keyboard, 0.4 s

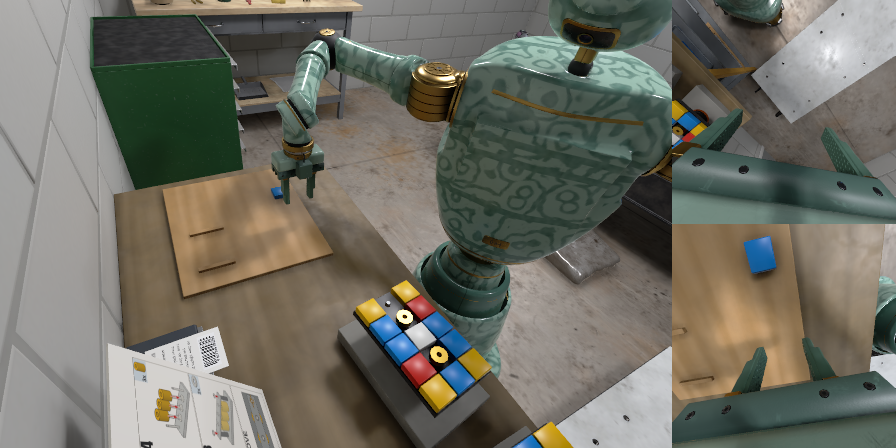R -53 532 692, 1 100 0, 89 -1 46, 50. L 612 368 142, 0 100 0, 92 0 -40, 110. Base. Camera 625, 5 67 74, 100 -7 0

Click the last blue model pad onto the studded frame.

R> a43 f17 w74 e1
